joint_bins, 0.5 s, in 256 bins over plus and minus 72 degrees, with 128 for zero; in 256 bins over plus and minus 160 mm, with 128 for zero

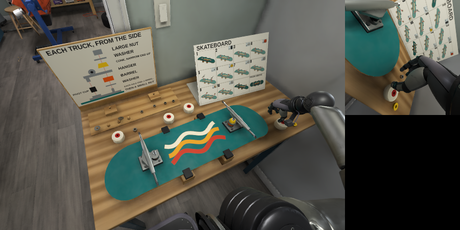R joints 120 119 66 89 -101 -59 -29, 304 -610 99, -10 -22 -97, 99 -7 -8, 22, tips 13 16 105, 13 63 105, 5 37 62, -8 34 56. Torso joints 789. Base. Head -25 52. Camera 117 -35 635, 56 -26 -79, -42 -91 0

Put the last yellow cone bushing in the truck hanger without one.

134 125 112 102 115 160 125 68 128 128 128 128 128 128 128 128 128 128 128 128 128 128 128 128 128 128
